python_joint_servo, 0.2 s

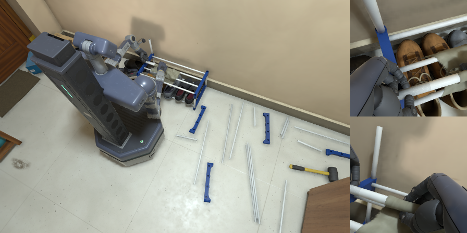R joints -25 13 3 69 15 -11 11, 582 48 250, 42 51 -75, 87 1 49, 0, tips 17 39 124, 22 54 126, 4 46 125, -13 47 122, -28 49 109. L joints 14 50 -14 38 35 -87 13, 571 176 250, -54 -51 -67, -78 -1 63, 2, tips 16 -35 106, 18 -59 107, 6 -45 63, -10 -43 55, -22 -42 51. Torso joints 41. Base. Camera -406 -697 1586, 40 26 -88, 46 -89 -5
right.servo_j([-0.441, 0.230, 0.045, 1.210, 0.269, -0.184, 0.186])
right.gripper.move(0.000)
right.move_thumb(0.017, 0.039, 0.124)
right.move_index(0.022, 0.054, 0.126)
right.move_middle(0.004, 0.046, 0.125)
right.move_ring(-0.013, 0.047, 0.122)
right.move_little(-0.028, 0.049, 0.109)
left.servo_j([0.248, 0.869, -0.249, 0.664, 0.605, -1.523, 0.225])
left.gripper.move(0.002)
left.move_thumb(0.016, -0.035, 0.106)
left.move_index(0.018, -0.059, 0.107)
left.move_middle(0.006, -0.045, 0.063)
left.move_ring(-0.010, -0.043, 0.055)
left.move_little(-0.022, -0.042, 0.051)
torso.move(0.041)
base.move(0.000, 0.000, 0.000)

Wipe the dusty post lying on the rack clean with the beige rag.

right.servo_j([-0.445, 0.236, 0.061, 1.226, 0.258, -0.242, 0.204])
right.move_thumb(0.016, 0.049, 0.121)
right.move_index(0.021, 0.045, 0.123)
right.move_middle(0.004, 0.043, 0.123)
right.move_ring(-0.012, 0.047, 0.122)
right.move_little(-0.027, 0.049, 0.109)
left.servo_j([0.239, 0.828, -0.248, 0.736, 0.600, -1.503, 0.239])
left.gripper.move(0.000)
left.move_thumb(0.020, -0.052, 0.096)
left.move_index(0.023, -0.040, 0.093)
left.move_ring(-0.011, -0.044, 0.055)
